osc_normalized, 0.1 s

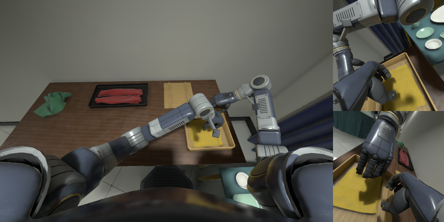R 450 -283 128, -7 8 -99, 12 99 8, 40, tips 15 20 124, 21 74 125, 4 74 125, -13 75 122, -27 77 109. L 343 -228 134, -3 4 -100, -24 97 5, 39, tips 15 -20 124, 21 -74 126, 4 -74 125, -13 -75 122, -28 -77 110. Base. Head 0 57. Camera 103 -2 673, 54 0 -84, 0 -100 0

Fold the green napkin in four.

[0.014, 0.006, 0.031, -0.013, 0.001, -0.049, 0.14, 0.000, 0.000, 0.000, 0.000, 0.000, 0.000, 0.000, 0.000, 0.000, 0.000, 0.008, 0.000, 0.000, 0.000, 0.000, 0.017, 0.077, 0.034, -0.014, -0.002, 0.081, 0.14, 0.000, 0.000, 0.000, 0.000, 0.000, 0.000, 0.000, 0.000, 0.000, 0.000, 0.000, 0.000, 0.000, 0.000, 0.000, 0.000, 0.000, 0.000, 0.000, 0.000]
